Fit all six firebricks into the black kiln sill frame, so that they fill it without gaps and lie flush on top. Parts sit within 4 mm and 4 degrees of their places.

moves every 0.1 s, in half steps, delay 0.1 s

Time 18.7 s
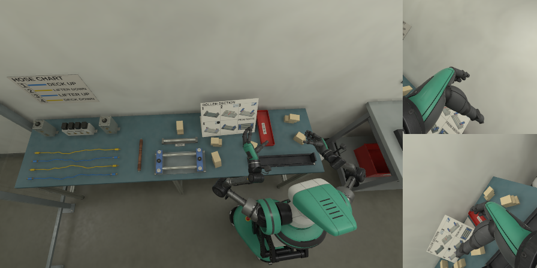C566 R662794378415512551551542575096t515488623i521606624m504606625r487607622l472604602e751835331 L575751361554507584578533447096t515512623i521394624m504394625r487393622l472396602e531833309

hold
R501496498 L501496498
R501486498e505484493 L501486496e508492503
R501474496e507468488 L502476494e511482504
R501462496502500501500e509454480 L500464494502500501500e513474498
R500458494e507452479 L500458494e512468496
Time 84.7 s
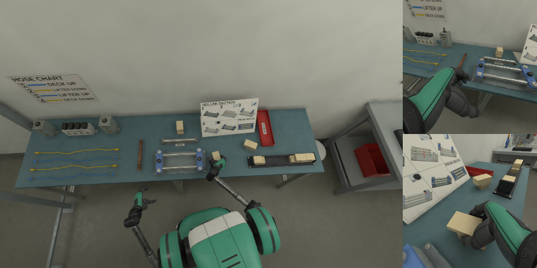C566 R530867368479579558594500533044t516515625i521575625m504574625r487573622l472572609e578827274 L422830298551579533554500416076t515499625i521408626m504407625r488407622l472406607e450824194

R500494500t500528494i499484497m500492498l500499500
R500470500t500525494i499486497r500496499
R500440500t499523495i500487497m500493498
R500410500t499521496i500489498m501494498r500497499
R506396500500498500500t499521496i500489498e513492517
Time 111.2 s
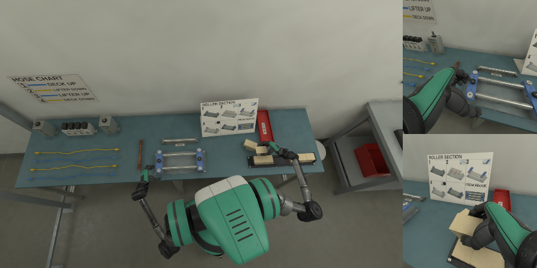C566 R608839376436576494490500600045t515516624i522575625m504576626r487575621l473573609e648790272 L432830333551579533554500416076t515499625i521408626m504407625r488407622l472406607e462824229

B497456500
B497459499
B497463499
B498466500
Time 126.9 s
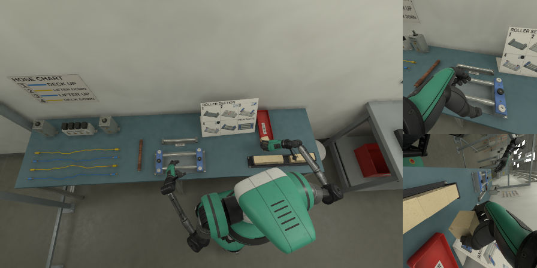C566 R616842385482581555406501467044t515516624i521575626m504575625r488574621l472571609e678796294 L466830339552579533554500416076t515499625i521408626m504407625r488407622l472406607e494824235

R531500484500542500500
R531500486500542500500t500525494i500486497
R529500485498542499500m500493498
R527498484498542499500t500524495r500497500
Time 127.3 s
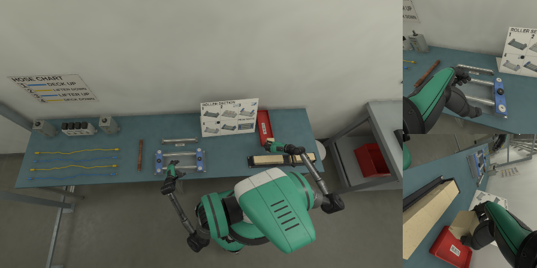C566 R622842382498581558400500495044t515515624i521575625m504575625r488574621l472571609e677797281 L466830339551579533554500416076t515499625i521408626m504407625r488407622l472406607e494824235

R527498484500542500500t500525494
R529498485500540500500t500527494i499486497m500492498
R528498487500540500500e467522450
R528500487501542498500
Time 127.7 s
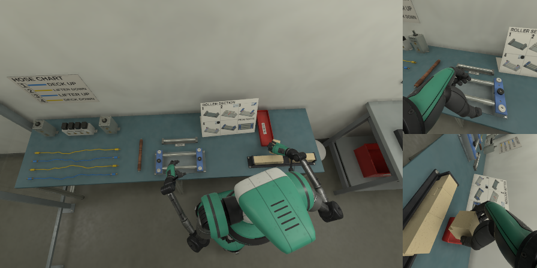C566 R629842379514582556403500524044t515515624i521575625m504575625r488574622l472571609e673798271 L466830339551579533554500416076t515499625i521408626m504407625r488407622l472406607e494824235

R526500486501542498500
R526498486500542500500
R526498486500540500500
R527498489500540500500
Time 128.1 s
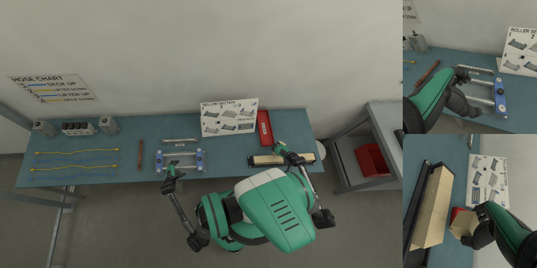C566 R635842376530582549414500552044t515515624i521575625m504575625r488574622l472571609e664804262 L466830339551579533554500416076t515499625i521408626m504407625r488407622l472406607e494824236

R527500489498542499500
R527498489498542499500
R527498489501542498500
R527498489501540498500
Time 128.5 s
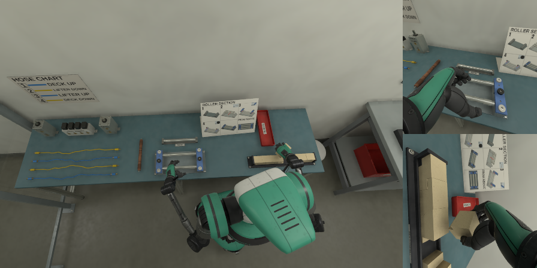C566 R642842373543582538433500574044t515515624i521575625m504575625r488574622l472571609e653811257 L466830339551579533554500416076t515499625i521408626m504407625r488407622l472406607e494824236

R527500489500540500500r501496499e455522494
R530498487498542499500e483510500
R529498489499542497500e501502504
R531498490501542498500e507502509
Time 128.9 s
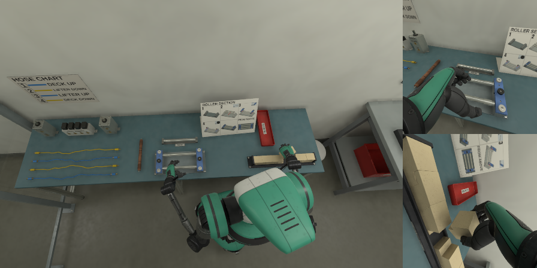C566 R649842370553582522461500592044t515515624i521575625m504575625r488574622l472571609e645815256 L466830339551579533554500416076t515499625i521408626m504407625r488407622l472406607e494824235

R531500490501540498500e500506511
R529506489498540499500e502510513
R522526491498532499500e495508509
R515548495500520500500e497502501
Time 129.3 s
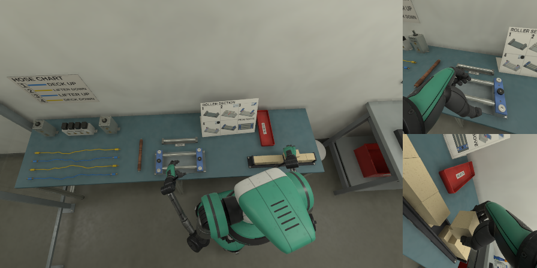C566 R655843368557582509485500599044t515515624i521575625m504575625r488574622l472571609e645816257 L466830339551579533554500416076t515499625i521408626m504407625r488407622l472406607e494824235

R506542496501510498500e499500497
R501518498
R498502499500500500500
hold
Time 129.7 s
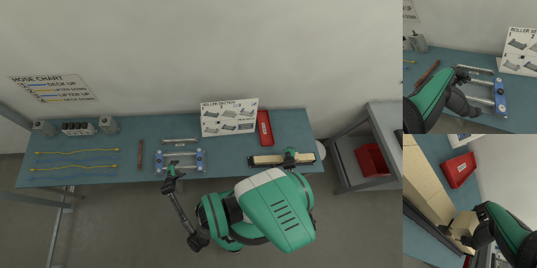C566 R657850367558582505491500600044t515515624i521575625m504575625r488574622l472571609e645816258 L466830339551579533554500416076t515499625i521408626m504407625r488407622l472406607e494824236

hold
hold
R502500501500498500500
R506502502500496500500
R508506503499494502500
